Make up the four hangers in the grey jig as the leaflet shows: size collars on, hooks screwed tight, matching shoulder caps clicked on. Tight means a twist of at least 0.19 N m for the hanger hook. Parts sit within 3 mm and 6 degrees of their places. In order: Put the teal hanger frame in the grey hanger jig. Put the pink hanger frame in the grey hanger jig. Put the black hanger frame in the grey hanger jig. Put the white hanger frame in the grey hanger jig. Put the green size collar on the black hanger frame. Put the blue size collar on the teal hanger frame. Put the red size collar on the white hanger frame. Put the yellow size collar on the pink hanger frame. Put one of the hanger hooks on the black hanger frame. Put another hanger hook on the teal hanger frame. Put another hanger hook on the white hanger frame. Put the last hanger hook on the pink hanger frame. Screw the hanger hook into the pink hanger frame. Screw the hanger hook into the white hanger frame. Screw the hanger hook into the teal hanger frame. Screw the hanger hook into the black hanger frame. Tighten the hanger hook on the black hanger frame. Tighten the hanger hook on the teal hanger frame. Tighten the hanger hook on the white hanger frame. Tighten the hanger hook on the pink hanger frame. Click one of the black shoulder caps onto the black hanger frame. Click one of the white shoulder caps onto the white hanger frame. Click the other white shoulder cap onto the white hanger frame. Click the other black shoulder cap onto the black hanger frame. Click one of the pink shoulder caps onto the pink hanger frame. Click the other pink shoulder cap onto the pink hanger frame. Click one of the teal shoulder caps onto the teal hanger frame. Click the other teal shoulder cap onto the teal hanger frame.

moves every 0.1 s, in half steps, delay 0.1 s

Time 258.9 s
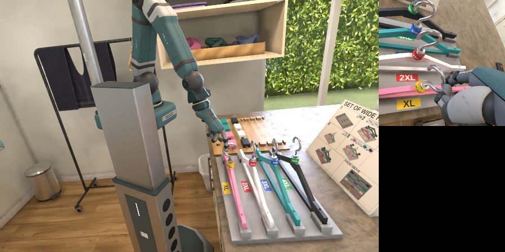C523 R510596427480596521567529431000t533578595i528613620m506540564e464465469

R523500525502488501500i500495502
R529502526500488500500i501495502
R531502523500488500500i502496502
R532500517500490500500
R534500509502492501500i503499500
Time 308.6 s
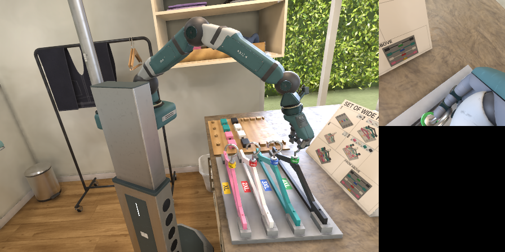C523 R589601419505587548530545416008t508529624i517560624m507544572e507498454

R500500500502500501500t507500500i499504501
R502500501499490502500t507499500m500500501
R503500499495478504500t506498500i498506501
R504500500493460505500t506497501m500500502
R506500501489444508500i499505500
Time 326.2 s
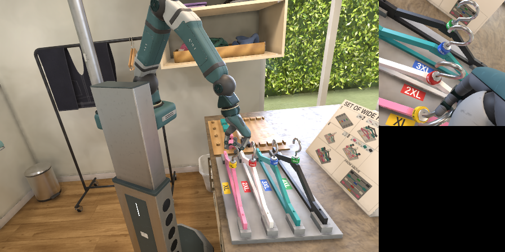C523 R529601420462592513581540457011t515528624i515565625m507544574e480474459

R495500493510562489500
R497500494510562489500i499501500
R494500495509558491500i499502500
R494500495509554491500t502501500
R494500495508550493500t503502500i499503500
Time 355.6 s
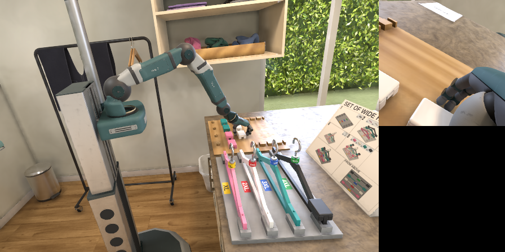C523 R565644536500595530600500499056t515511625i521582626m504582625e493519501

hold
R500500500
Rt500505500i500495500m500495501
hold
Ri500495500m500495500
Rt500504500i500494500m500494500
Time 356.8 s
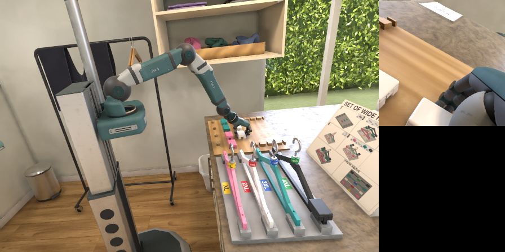C523 R565644536500596530600500499039t515517625i521571626m504571626e493520501

R500500500498498499500t500509499i500495499m500497499
R499500502494490499500m500496499
R501500503485482499500i500494499
R500500504476470499500
R499500506469460495500
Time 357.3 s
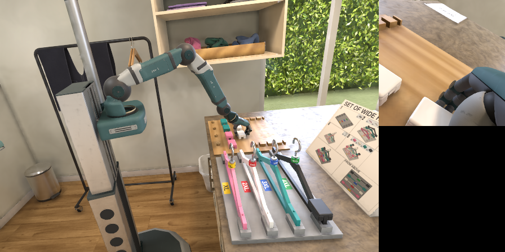C523 R564645536499597525600500506038t515518625i521571626m504572625e493520501

R499500506466454491500
R497502505467452490500
R497502505468452488500
R495502506469452486500
R495502506471454482500
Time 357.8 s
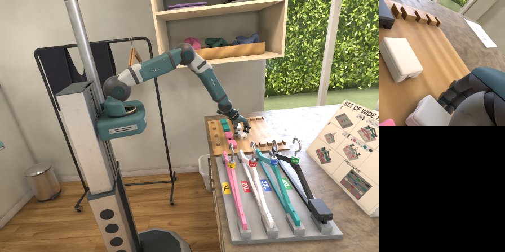C523 R564645537502600496590499544038t516518625i521571626m504571625e492520503

R494504503473454479500
R492504503472456476500
R492506503473456474500
R492506503475458471500
R491506500475460466500
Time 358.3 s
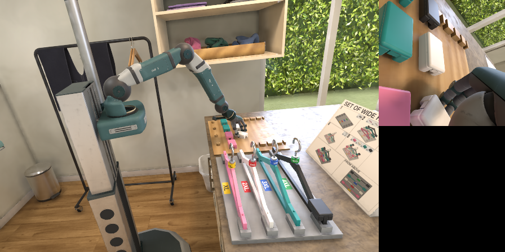C523 R564645537527594477565500576038t516518625i521571626m504571625e491520505

R492508498477462461500
R492504498479466462500
R494480499487480473500
R498454499495492488500
R501450498
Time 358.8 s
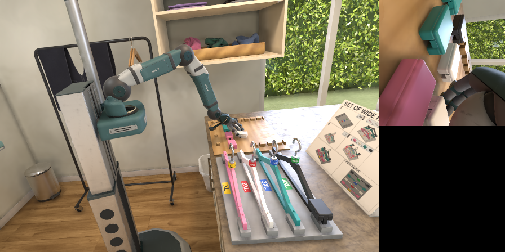C523 R563644537560576474540500592038t515518625i521571626m504571625e491521507

R501464498
R501482498500500500500
R502490501
hold
hold
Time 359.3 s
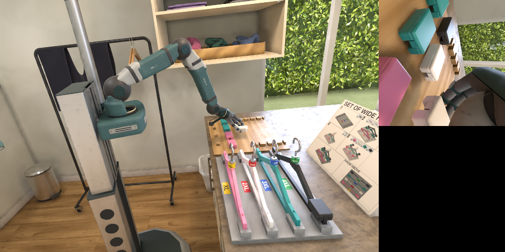C523 R563636537561575474539500592038t515518625i521571626m504571625e488514506

hold
R501488498
R500472496
R498446486500502500500
R498428470500504500500m500498500
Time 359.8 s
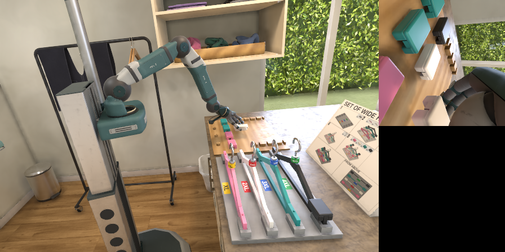C523 R563632536561575474539500592038t515518625i521571626m504571625e488512506

R496418439499510502500
R493422410501516503500
R493432388503522504500
R491446378501524503500
R492454374501524503500
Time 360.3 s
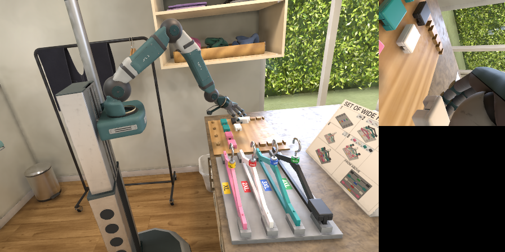C523 R561613517557576468550499586038t515518625i521571626m504571626e481494495

R491454371501526503500
R492454369500526504500
R493454367500528504500
R493454367501528503500
R493454367501528503500
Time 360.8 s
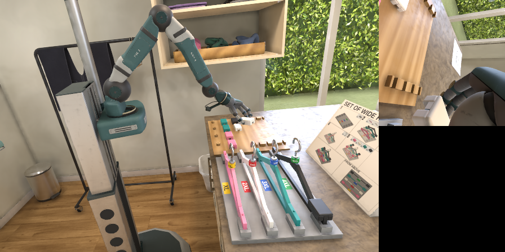C523 R559601485546578457568500573038t515518625i521571626m504571626e474482480

R491454367501528503500
R491456367501530503500
R491460367502530501500
R490464364501530503500
R491470362501530503500
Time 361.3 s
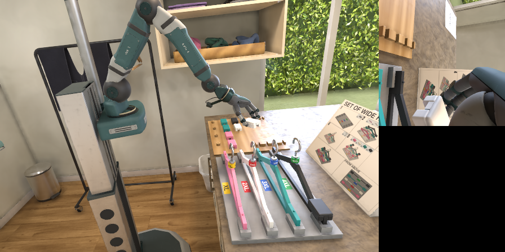C523 R556590452533579449584500554038t515518625i521571626m504571626e465475468

R492474360501530503500
R490480359502530501500
R490486359502528501500
R488492358502528501500
R488496358502528501500
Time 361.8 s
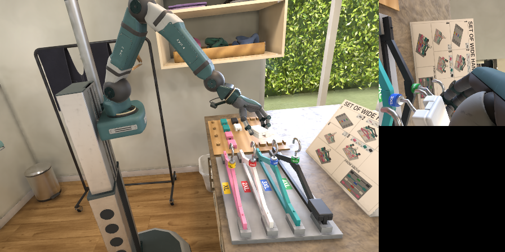C523 R553585418518581444595501531038t515518625i521571626m504571626e462474457

R487500360502526501500
R489506361502526501500
R490518368502524501500
R490534377502520501500
R490556398500516500500t502508499
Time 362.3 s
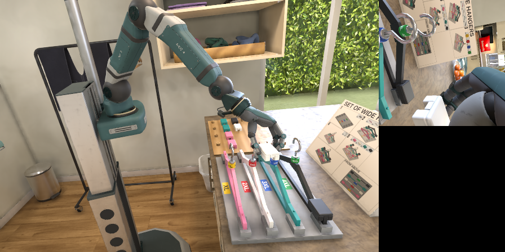C523 R551587385504583444600501510038t515518625i521571626m504571626e464480444

R493576422500512500500
R495592453500508500500
R498600478
R499602493
R498602499
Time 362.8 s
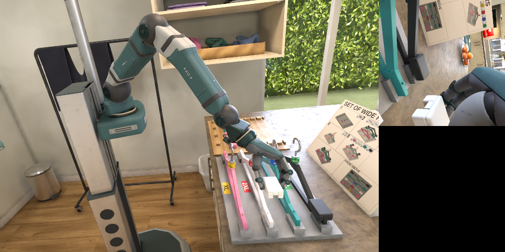C523 R549608371500583444600502502038t516518625i521571626m504571626e472494432

R499592511
R501578521500498500500
R501554523498496499500t499508499
R501532521
R500516513
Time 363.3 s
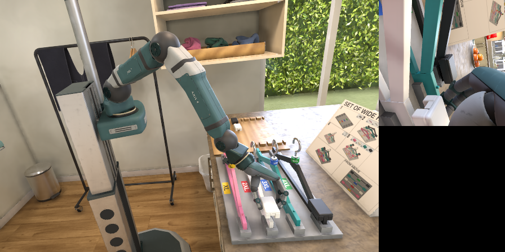C523 R549627374501583444600501504038t516518625i521571626m504571626e480508428

hold
R501502503500500500500
hold
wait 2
R498504499498498499500
R498508499496498500500
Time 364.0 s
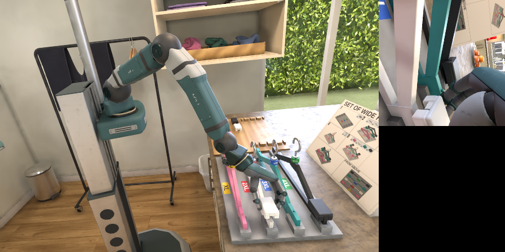C523 R549629375501583444600501504038t515518625i521571626m504571626e480509428

R498512499496498500500
R498512499
R500514500
R500514500
R500514500
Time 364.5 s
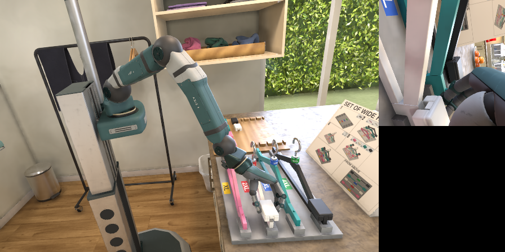C523 R549632375502581442600501505038t515518625i521571626m504571626e481511427

R499512502
R499508502500500500500
hold
hold
Rt501508499i499494499
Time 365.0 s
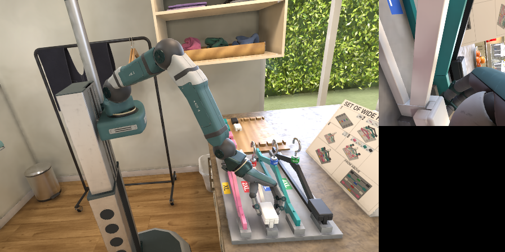C523 R549634375503581442600501505038t515518625i521571626m504571626e482513427

Rt502515497i499491498m501496499
Rt503523494i499486496m501494498
R500502500t503526494i500483496m501492498
R500506500t503526493
R500510500
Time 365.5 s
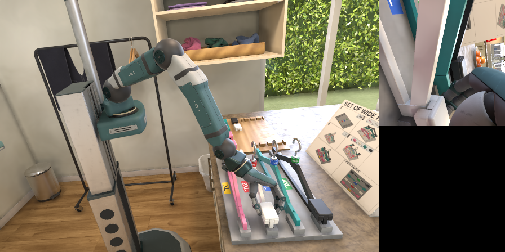C523 R549634375503581442600501505036t515520624i521571625m505571626e482513427

R500514500i499483495
R500518500
R500518500
hold
R500516500
R500512500
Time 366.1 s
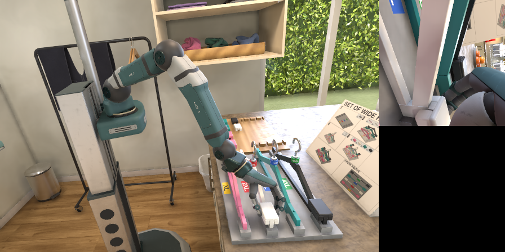C523 R549635375503581442600500505036t514519624i520570625m505571626e482514426

R499504502
R500498500
R500494500
R499490502
hold
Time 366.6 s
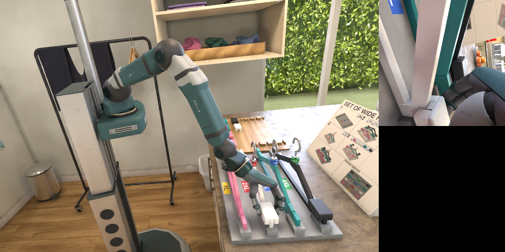C523 R549634375502582442600501505036t515519624i520570625m505571626e482513427

R500494500
hold
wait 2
R498504499t503520496i500487497m499494498
R498508499t501507499i500496499m500498499
Rt500499500i500501500m500501500
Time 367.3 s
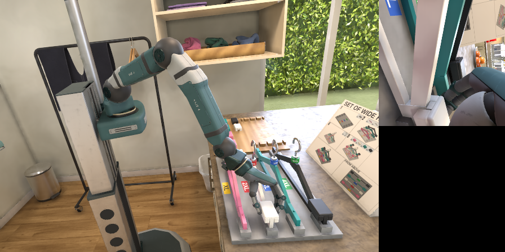C523 R549633375502581442600501506036t515519624i520570625m505570626e482513427

Rt500497500i500503500m501503500
R500488496t500495500i500505500m500505500
R500474491500502500500t500491500i500511500m500512500
R498450486t500493500i500509500m499510500
R499428484500502500500t500497500m499506500
